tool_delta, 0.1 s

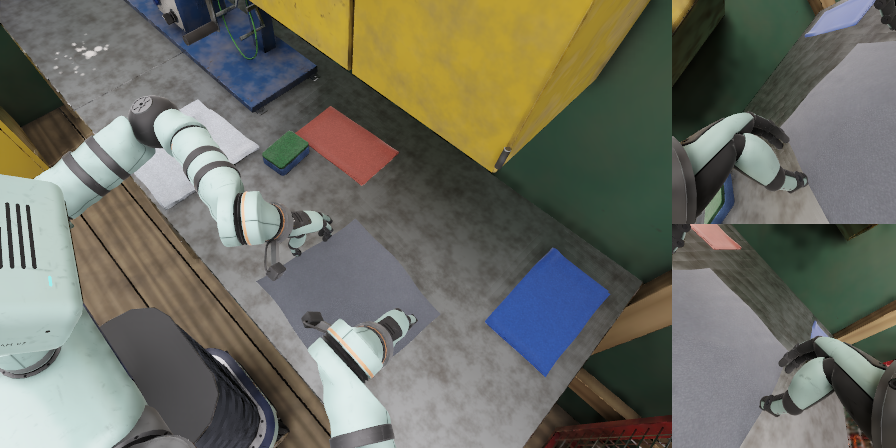R 78 677 166, 0 100 0, 80 0 59, 46, tips 13 10 105, 18 69 105, 3 68 105. L -51 677 339, 1 100 0, -81 1 -59, 46, tips 12 -10 105, 18 -68 105, 4 -69 105. Camera 738, 0 87 49, 100 1 0

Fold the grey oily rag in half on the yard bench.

R500500502500500500501t500499500i500500500m500500500 L500500502500500500501t500500500i500500500m500500500
